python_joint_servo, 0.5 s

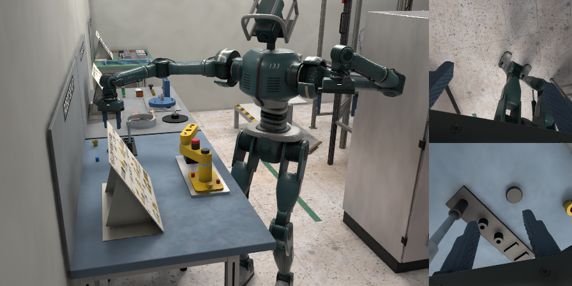R joints 83 72 -86 62 -90 86 -26, 455 -590 986, 0 1 -100, 26 -96 -1, 54. L joints 116 87 -86 120 -73 115 -123, 311 390 1168, 0 0 -100, 34 -94 0, 110. Torso joints 452. Base. Camera 1828 779 1608, -80 -48 -35, -51 86 0
right.servo_j([1.443, 1.255, -1.501, 1.074, -1.576, 1.507, -0.450])
right.gripper.move(0.054)
left.servo_j([2.018, 1.514, -1.496, 2.088, -1.267, 2.002, -2.153])
left.gripper.move(0.110)
torso.move(0.452)
base.move(0.000, 0.000, 0.000)

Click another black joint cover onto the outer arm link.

right.servo_j([1.283, 1.170, -1.520, 0.864, -1.512, 1.331, -0.583])
left.servo_j([2.019, 1.513, -1.495, 2.087, -1.266, 2.004, -2.153])
